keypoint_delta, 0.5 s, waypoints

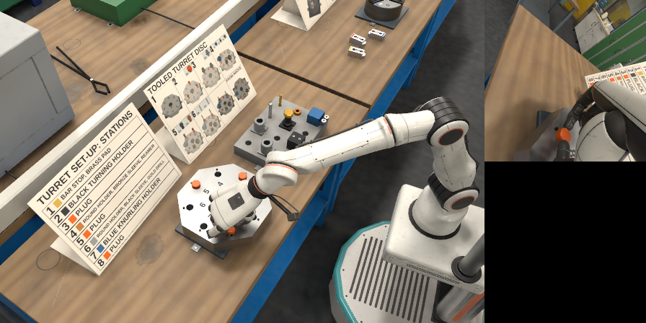R -45 1158 674, -11 97 21, -89 -1 -45, 10, tips 24 43 153, 26 85 155, 9 64 89, -15 60 80, -31 59 73. Base. Camera 1223, 0 78 62, 100 1 0

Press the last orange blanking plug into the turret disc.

R500497499492499497509499506t501503501i500498500m500500500r501500500l501499500 B500500500
